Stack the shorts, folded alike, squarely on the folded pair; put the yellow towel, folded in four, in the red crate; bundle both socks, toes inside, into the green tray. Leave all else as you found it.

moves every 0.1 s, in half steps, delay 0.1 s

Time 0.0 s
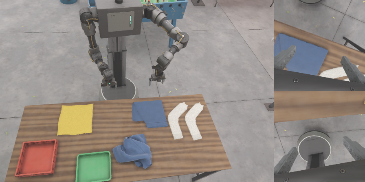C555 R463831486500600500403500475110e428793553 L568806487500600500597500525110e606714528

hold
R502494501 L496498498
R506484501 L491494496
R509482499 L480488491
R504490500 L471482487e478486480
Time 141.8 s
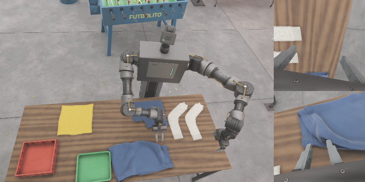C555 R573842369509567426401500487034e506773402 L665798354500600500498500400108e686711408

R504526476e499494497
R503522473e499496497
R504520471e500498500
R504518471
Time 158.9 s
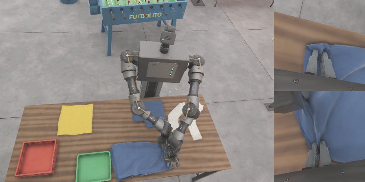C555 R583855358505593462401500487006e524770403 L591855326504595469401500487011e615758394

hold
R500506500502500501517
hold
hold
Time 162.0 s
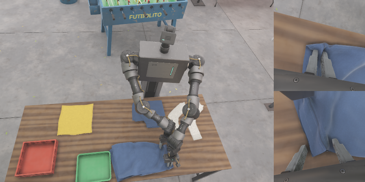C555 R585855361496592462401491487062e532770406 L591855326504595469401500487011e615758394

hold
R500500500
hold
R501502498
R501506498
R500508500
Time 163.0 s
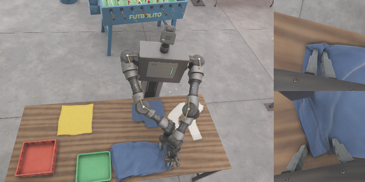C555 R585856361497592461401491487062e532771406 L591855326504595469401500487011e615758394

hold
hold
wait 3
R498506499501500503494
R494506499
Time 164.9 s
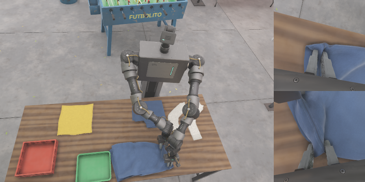C555 R581856360496592461401491487022e527771405 L591855326504595469401499487011e615758394

R492508499500500500492
R489508500
R489508500502500501492
R489508500502500501492
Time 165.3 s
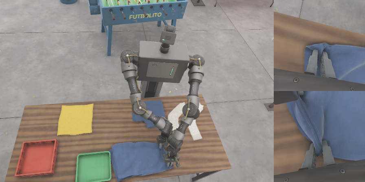C555 R579856360496592461401491487012e526771404 L591855326504595469401499487011e615758394

R491508501502500501495
R493508501502500501495
L503506499501500498500
hold
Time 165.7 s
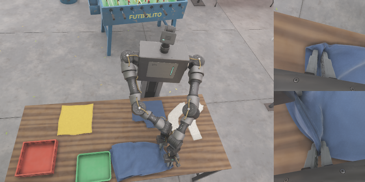C555 R579856360497592461401491487009e525771404 L591855326503595469401499487011e615758394

hold
R496498500504498500500 L503498499500498500500
R497488501504494500500 L503488499499494502500
R499468502504488500500 L501470498497488503500
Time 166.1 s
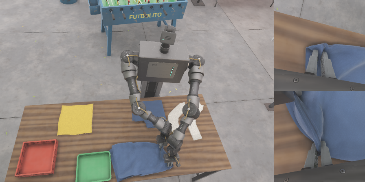C555 R578855360497593462401491485008e524771404 L591855326504595469401500486010e615758394

R501448503507484499500 L497452501496482505500
R501438503507484499500 L495440502495482507500
R501434503505486498500 L495436502498484506500
R495434502503490499500e483456480 L492436503500490504500
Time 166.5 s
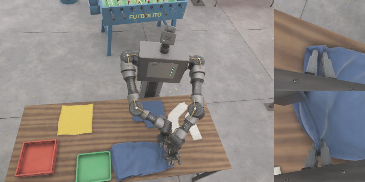C555 R578844360502594466404493475008e520766401 L590845326504594467403495475010e621750391

R490432502503496499500e486440477 L488434503
R487434505e488430477 L488434503503500499500
R489434506e489426480 L490434504504500500500
R489434506502500501500e488420482 L487434505
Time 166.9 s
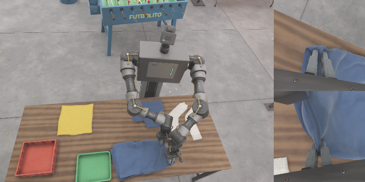C555 R576830361504594467404494472008e516755396 L588831327504595468404495472010e624741389

R489434506e491420485 L487434505502500501500
R489434506e489418489 L487432505504500502500
R488434503503500499500 L490434504
R488432503e491412496 L488432503503500499500e497476501
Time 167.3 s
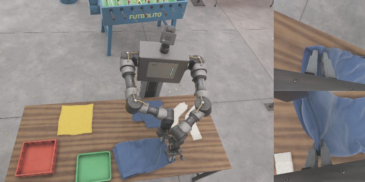C555 R574816362504594467404494472008e514738393 L586817328503595470404494471010e624731389

R487434505502500501500e495404502 L487434505504500500500e490458502
R486432503501498503500e493412506 L488434503e485446505
R486434503e490426509 L488434502502498501500e481448505
R487434501e485434509 L487434501504498502500
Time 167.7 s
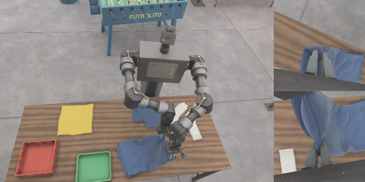C555 R571802362504595468404494471008e512720393 L583803328503596472404495471010e623722389

R487434501500498500500e483444510 L487434501504498502500e479452508
R487434501e486436513 L488434502504498502500e477452512
R487432501500498500500e487434516 L488432502504498502500e477456512
R487432501502498501500e485444515 L488432503e472456514
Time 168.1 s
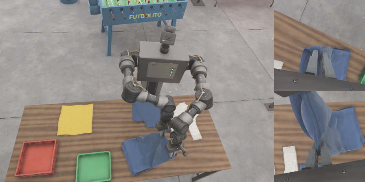C555 R568789362504595468405494470008e509707395 L580789328503597474405494469010e619712391

R487434501e485440520 L488432502504498502500e471454518
R487438501500498500500e490438524 L488438502e469458517
R487440501e489446521 L489440500e468462519
R490454502500498500500 L493454501502500501500e475474513
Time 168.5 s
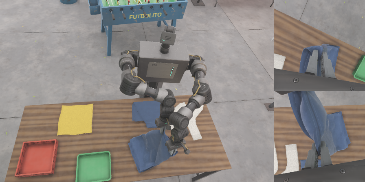C555 R565775362504595469405494469008e506694399 L578775329502597477405494468010e613703394

R495470502 L495470502e482486507
R498484499 Le490494504
L501498498
hold
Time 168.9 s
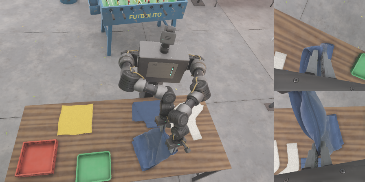C555 R564769362505595469405494468008e505689401 L577769329502597477405494468010e609699397

hold
hold
hold
R500498504
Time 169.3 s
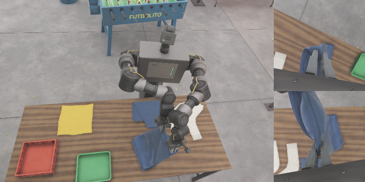C555 R564769362505595469405494468008e505689401 L577769329502597477405494468010e609699397

hold
hold
R499498502
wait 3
R500496500 L502496501
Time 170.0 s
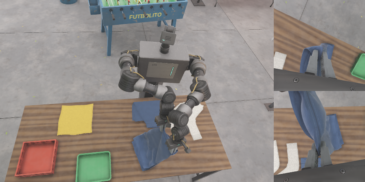C555 R564769363505595469405494468008e505689401 L577769329502597477405494468010e609699397

R500484500e502486501 L502486501e497484501
R501470503e502470501 L499470502e497470501
R501456503e502458501 L499456502e495460502
R498448504e501454503 L499448502e495456502
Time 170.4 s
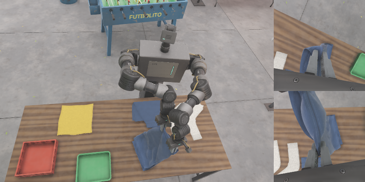C555 R564765362505595469405494468008e505686402 L577765329502597477405494468010e609696397

R499450502e499456502 L499452502500500500500e495456502
R500456500e500458500 L499458502e497460501
R500462500e500460500 L500462500e500462500
R500460500e500460500 L501460498e500460500
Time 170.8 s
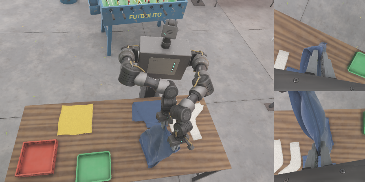C555 R564755363505595469405494468008e504677402 L577755329502597478405494468010e608687397

R502458501e500460500 L500460500e500460500
R501460503e501460498 L501460503e500462500
R501460503e500460500 L501460503e501460498
R499458502e500458500 L500458500e500458500
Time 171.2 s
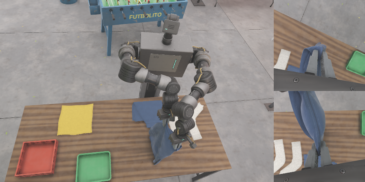C555 R564747363505595469405494468008e505668402 L577747329502597478405495468010e608679397

R500458500e500458500 L500460500e500458500
R499466502e501464498 L499468502e503464497
R499482502e502476496 L499482502e504476495
hold
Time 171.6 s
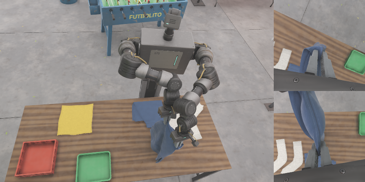C555 R564740363505595469405494468008e505660402 L577740329502597478405495468010e609670397

hold
R500498500
hold
hold
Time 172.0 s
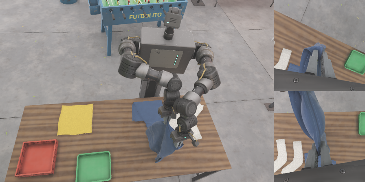C555 R564740362505595469405494468008e505659401 L577740329502597478405495468010e609669397

hold
hold
hold
hold
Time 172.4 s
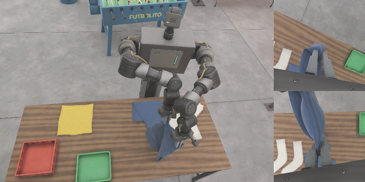C555 R564740363505595469405494468008e505659401 L577740329502597478405494468010e609669397

hold
hold
hold
hold
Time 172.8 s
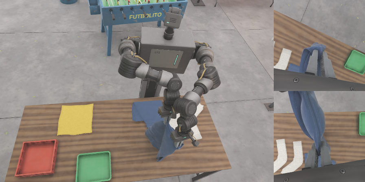C555 R564740362505595469405494468008e505659401 L577740329502597478405494468010e609669397

hold
hold
hold
hold
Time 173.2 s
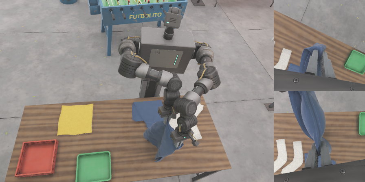C555 R564740362505595469405494468008e505659401 L577740329502597478405494468010e609669397

hold
hold
hold
hold
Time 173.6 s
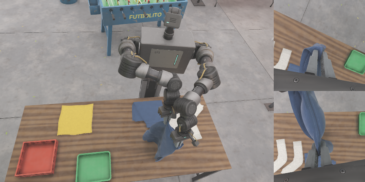C555 R564740363505595469405494468008e505659401 L577740329502597478405494468010e609669397

hold
hold
hold
hold
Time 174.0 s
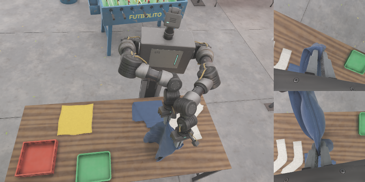C555 R564740362505595469405494468008e505659401 L577740329502597478405494468010e609669397

hold
hold
hold
hold
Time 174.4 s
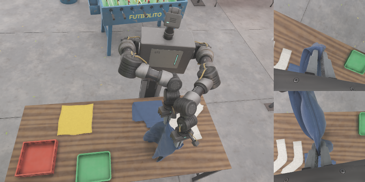C555 R564740363505595469405494468008e505659401 L577740329502597478405494468010e609669397

hold
hold
hold
hold
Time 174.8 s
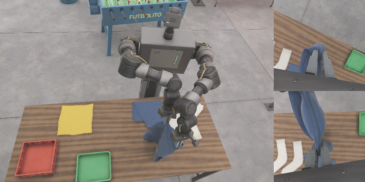C555 R564740362505595469405494468008e505659401 L577740329502597478405494468010e609669397

hold
R500498500499496502500 L502498501500496500500
R497498497499494502500 L504498502499494502500
R496496494499488502500 L508498501500490504500
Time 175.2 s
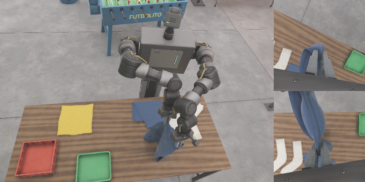C555 R564740362505595469406494467008e505659402 L577739329502597478406494466010e609669397

R496496490498484504500 L511498500502484505500
R495496487498482504500 L510498502501482507500
R495498487498482504500 L510498502499482506500e520488500
R493498486498480504500 L512498503499482506500
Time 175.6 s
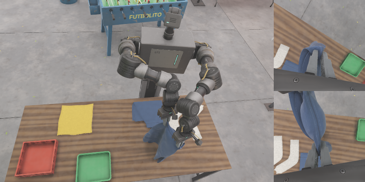C555 R563739360506595469410491457008e503659402 L579739329500598478411490456010e612669396

R492496488498480506500 L512498503501480507500
R492496488496480505500 L512496503501480507500
R495496487497480503500 L512496503502482505500
R495496487498480504500 L512498503502482505500
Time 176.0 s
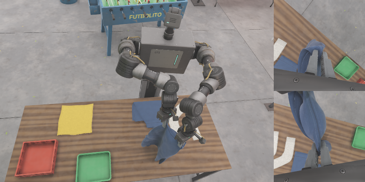C555 R561739357508594468418488444008e502658402 L581739329499598479418487444010e616668396

R492496488498480504500 L510498502501482507500e515488500
R492496488498480504500 L510498502501482507500
R494496489498482506500 L512496503499480506500
R495498487498480506500 L512498503499480506500
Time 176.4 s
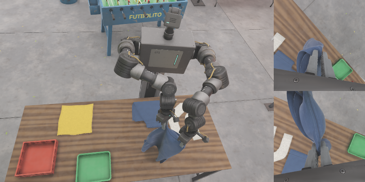C555 R560739354510594469427485433008e500658402 L584739329497598480427484433010e619666396

R495498487498480504500 L512498503501482507500
R493498486498480504500 L512498503501482507500
R493496486497480503500 L512498503502480505500
R493496486497482503500 L510498502502480505500e514490504
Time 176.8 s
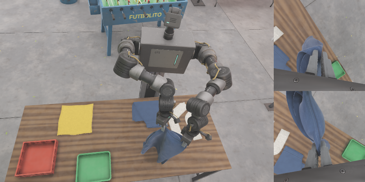C555 R559739351511594469439482423007e499659402 L586738330495598480438481424010e624667395

R495496487498482504500 L510498502501482507500
R497496486498480504500 L507496503499482506500
R501498483498480506500 L507498505499482506500
R500500480498480506500e510496502 L507500505499482506500
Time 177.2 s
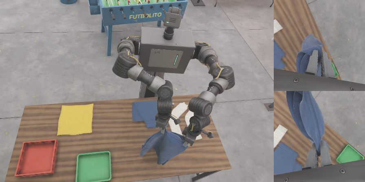C555 R558738348513594469450479416007e498659401 L588738330494598479450479416010e627666395

R500500480500480504500 L505500504499480506500
R499496482500480504500 L505500504500480504500
R499496482498480504500 L505498504502482505500
R499498482498480504500 L505498504501482507500
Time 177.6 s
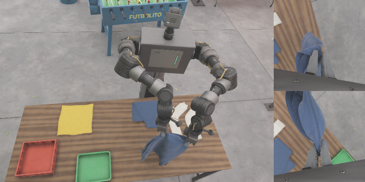C555 R558738343514595471464478409007e500658402 L589738331493597479464478409010e631666395

R500500480498480504500 L505498504499482506500e518494503
R502498481498480504500 L505500504499482506500
R500498480500482504500 L507498505499480506500
R500498480500482504500 L507500505499480506500e517498501
